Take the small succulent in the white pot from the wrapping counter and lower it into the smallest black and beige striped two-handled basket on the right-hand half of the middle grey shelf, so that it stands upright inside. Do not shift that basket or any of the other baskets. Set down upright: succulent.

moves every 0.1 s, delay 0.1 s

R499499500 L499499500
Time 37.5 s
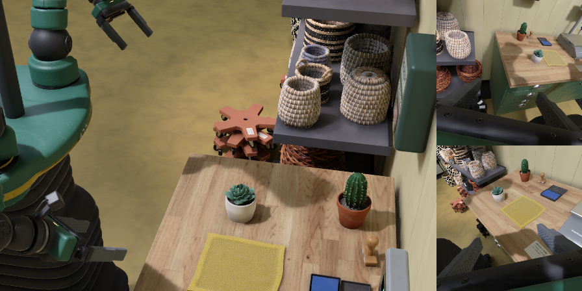C535 R442726485556561557572498431110e384628496 L438715693565560453444496417110e390619670

L502500496
L507503488
L514506478500501500500
L520509468501501500500
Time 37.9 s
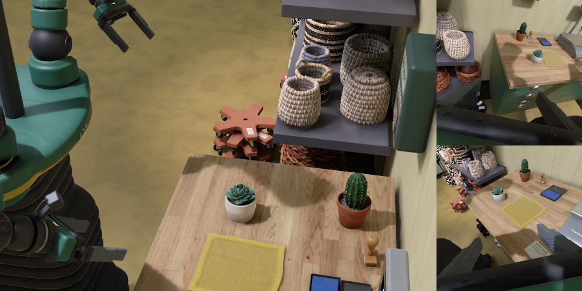C535 R442726485556561557572498431110e384628496 L440717689565560453444496418110e391618669

L527512463501501500500
L532513463501502500500
L537512469
L542512476501501501500
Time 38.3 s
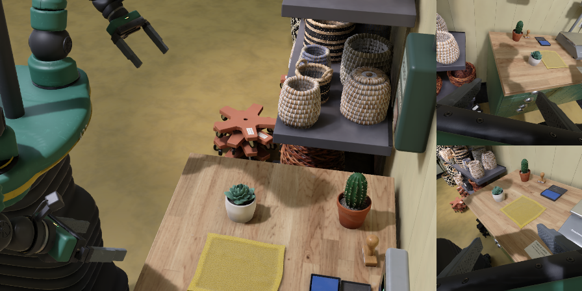C535 R442726485556561557572498431110e384628496 L455723673564560452441497419110e395617665

L544513478501501501500
L544513476501501500500
L542512473
L539512469
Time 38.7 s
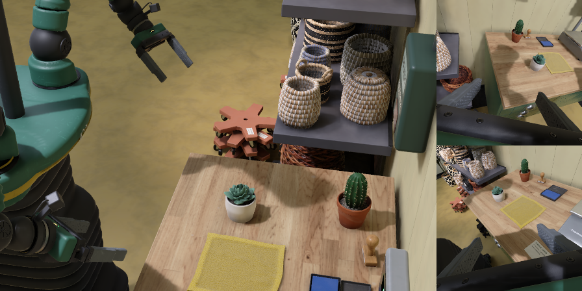C535 R442726485556561557572498431110e384628496 L472728663562562451440497420110e402619666

L535512465501501500500
L532512462
L529512460e520508503
L525512457501500499500
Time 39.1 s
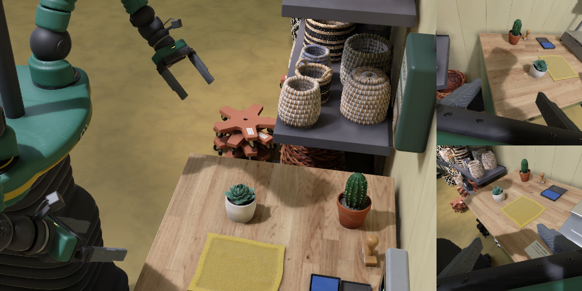C535 R442726485556561557572498431110e384628496 L488735646561562451439498421110e413623668

L520511455501501499500
L517511453
L513511451501501500500
L508510450
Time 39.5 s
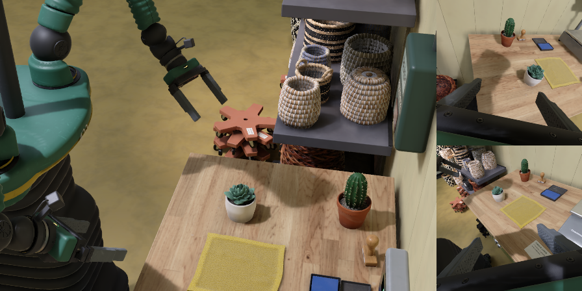C535 R442726485556561556572498431110e384628496 L496741625560563451437499422110e423627665

L504510449501501500500
L501510449
L505510450500501500500
L512511453501501500500
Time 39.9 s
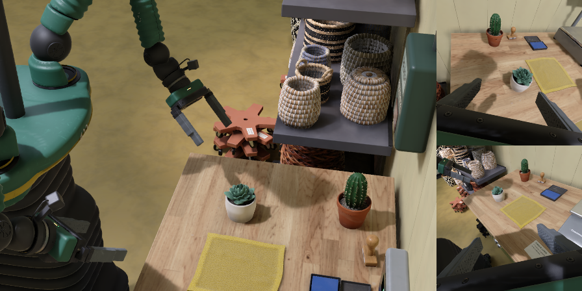C535 R442726485556561557572498431110e384628497 L498746603559564450436499423110e434630654

L519511457501501500500
L523511460501501500500
L520509468500501500500
L515506479e511511481
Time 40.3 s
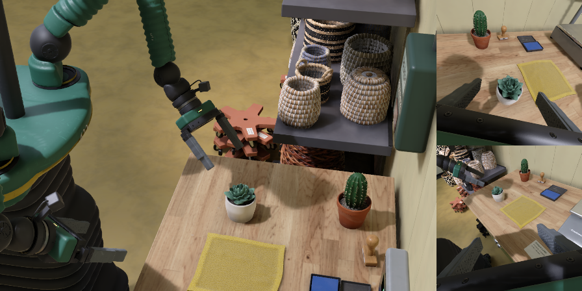C535 R442726484556561557572498431110e384628497 L506751587558565450435500424110e441635645

L508502490e505506486
L502499497
hold
hold
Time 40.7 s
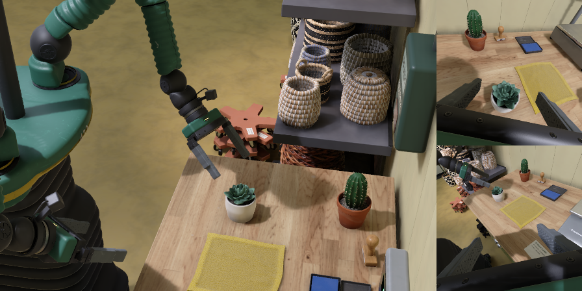C535 R442726484556561557572498431110e384628497 L509752582558564450435500424110e444638639

hold
hold
L500498501
L499497502
hold
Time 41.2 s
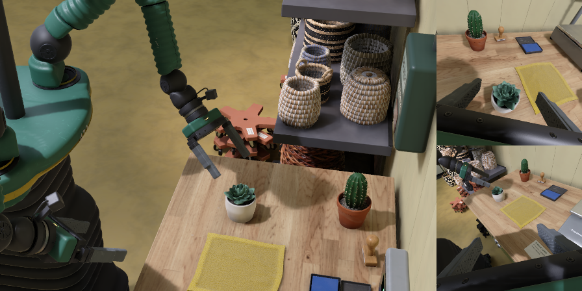C535 R442726485556561557572498431110e384628497 L509752583558564450435500424110e444637639

L499498502
hold
hold
L500500500500504500500
L501502499500507500496
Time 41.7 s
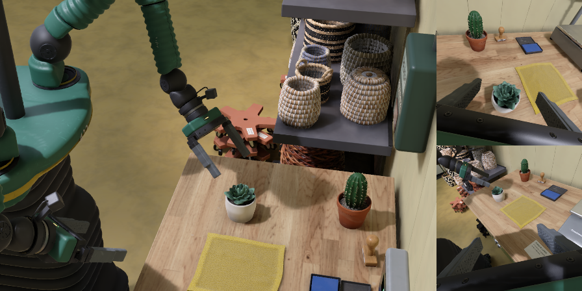C535 R442726485556561557572498431110e384628497 L509752583558564450435500424110e444637640

L503505498501511500500
L504507497501515501495
L503509496500518501500
L505508497500518501497e513538553
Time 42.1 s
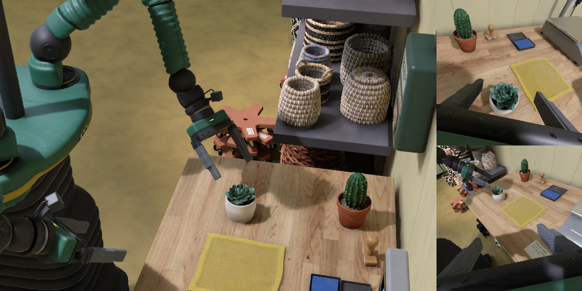C535 R442726484556561557572498431110e384628497 L510754581549566442423500436103e447642648

L507504499500515499500e510529532
L507503501500512499500e507512502
L501505498501513501500e507503483
L498506497501512501500e507503479
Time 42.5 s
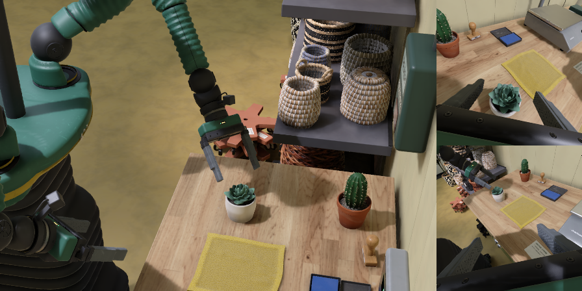C535 R442726485556561557572498431110e384628497 L513757580535566433411501454100e452653659

L499507497501511500494e508505480
L501511496e509511487
L503515495500502500496e509516493
L503516495e508517496
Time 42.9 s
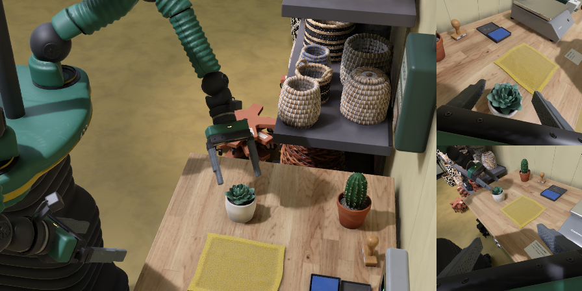C535 R442726484556561557572498431110e384628497 L514763578524567430405500468090e456657652

L502513496500500500500e507514498
L500507498
hold
hold
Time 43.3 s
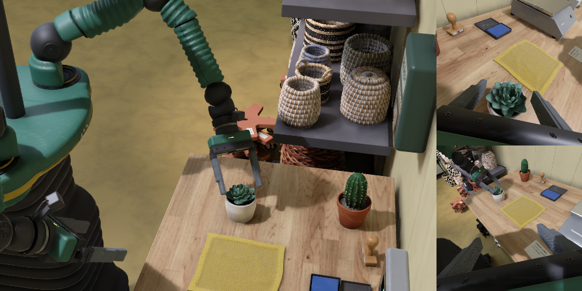C535 R442726485556561557572498431110e384627496 L515767576523567429405500468090e458661651

hold
hold
L500500500
L500502499500500500497
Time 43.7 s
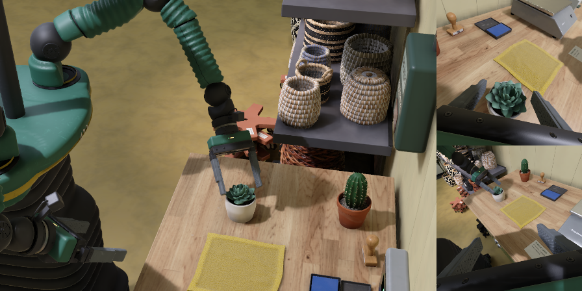C535 R442726485556561557572498431110e384628496 L515768576524567430405500468090e458661651

hold
hold
L499499501500500500497
hold
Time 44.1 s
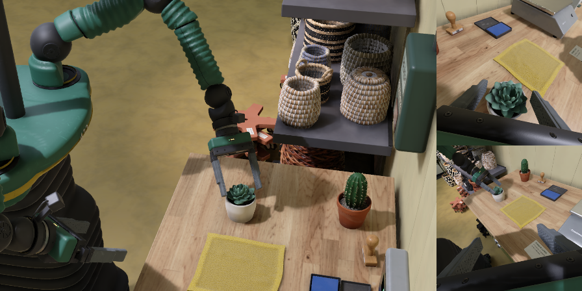C535 R442726485556561557572498431110e384628496 L515769575523567430405500468084e458662651

L499498501500500500497
hold
L499499501500500500497
L499499501
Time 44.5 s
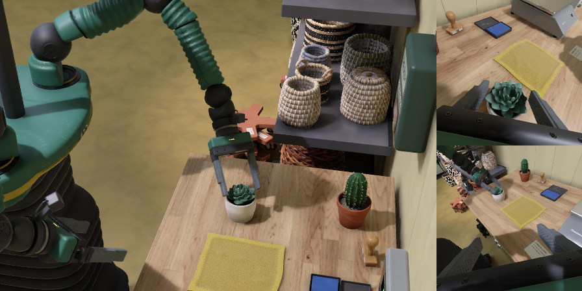C535 R442726485556561557572498431110e384628496 L515768575523567430405500468078e458661651

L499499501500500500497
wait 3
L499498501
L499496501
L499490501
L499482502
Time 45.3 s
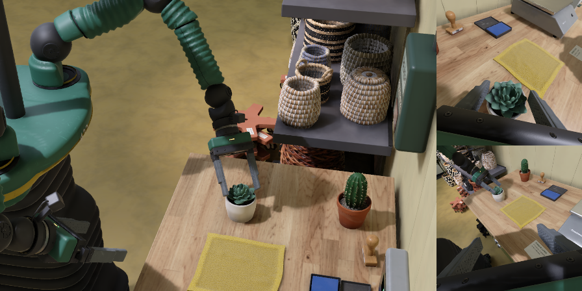C535 R442726485556561557572498431110e384628496 L515767575523567430405500468078e458660650

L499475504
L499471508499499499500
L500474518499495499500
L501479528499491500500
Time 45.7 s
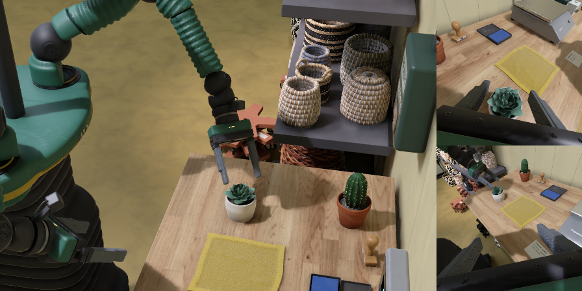C535 R442726484556561557572498431110e384627496 L515758578525567430406501467078e455654650

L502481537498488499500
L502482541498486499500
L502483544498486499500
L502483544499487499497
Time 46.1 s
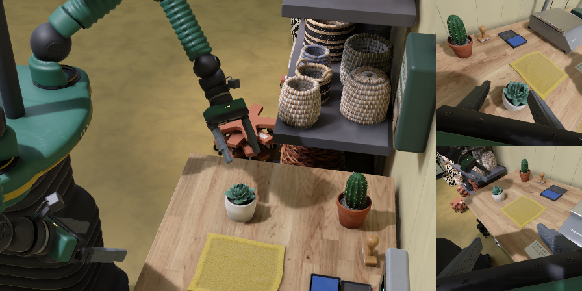C535 R442726485556561557573498431110e384628496 L517750596540565436415501447075e445645665

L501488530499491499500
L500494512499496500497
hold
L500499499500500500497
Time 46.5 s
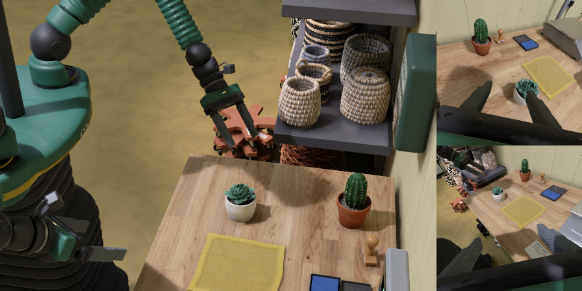C535 R442726485556561557572498431110e384628496 L517747603546564439420500440069e441643669

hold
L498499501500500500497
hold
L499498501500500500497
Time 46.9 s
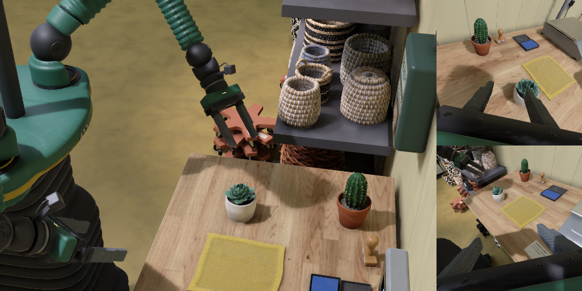C535 R442726485556561557572498431110e384628496 L517747603546564439420500440063e441643669

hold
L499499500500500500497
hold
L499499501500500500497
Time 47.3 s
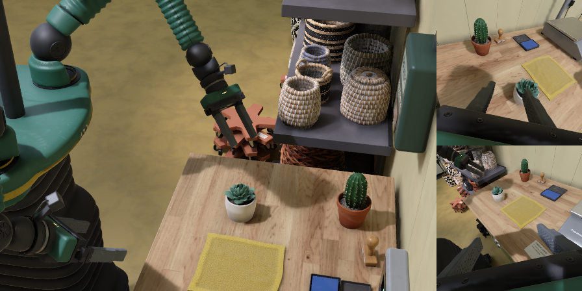C535 R442726485556561557572498431110e384628496 L517747603546564439420500440057e441643668

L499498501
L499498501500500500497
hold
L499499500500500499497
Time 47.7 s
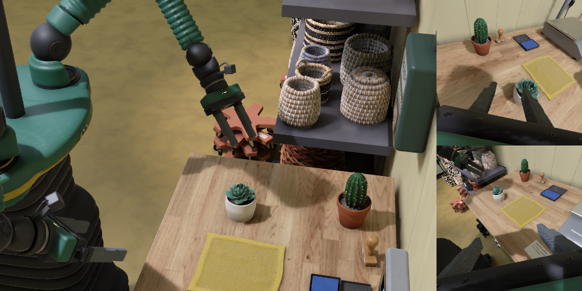C535 R442726485556561557572498431110e384628496 L517747603546564439420500440051e441643668

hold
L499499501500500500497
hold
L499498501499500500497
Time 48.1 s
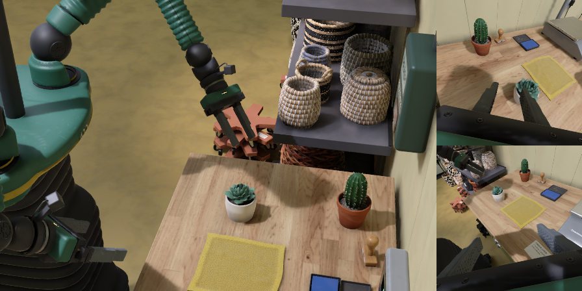C535 R442726485556561557572498431110e384628496 L517747603546564439420501440045e441643669

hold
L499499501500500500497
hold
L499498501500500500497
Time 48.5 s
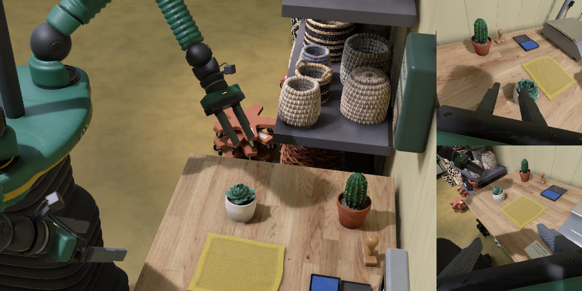C535 R442726485556561557572498431110e384628496 L517747603546564439420500440039e441643669

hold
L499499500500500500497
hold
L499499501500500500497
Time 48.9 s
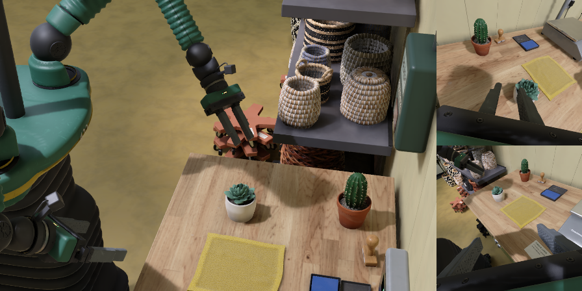C535 R442726485556561557572498431110e384628496 L517747603546564439420500440033e441643669

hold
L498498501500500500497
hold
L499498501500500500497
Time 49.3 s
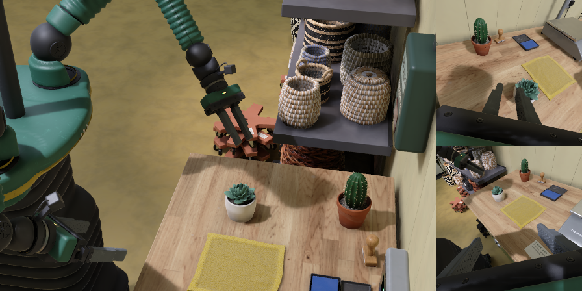C535 R442726485556561557572498431110e384628496 L517747603546564439420500440027e441643669

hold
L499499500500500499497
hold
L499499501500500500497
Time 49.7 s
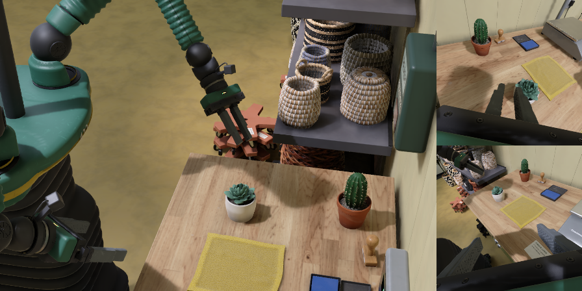C535 R442726485556561557572498431110e384628496 L517747603546564439420501440021e441643669

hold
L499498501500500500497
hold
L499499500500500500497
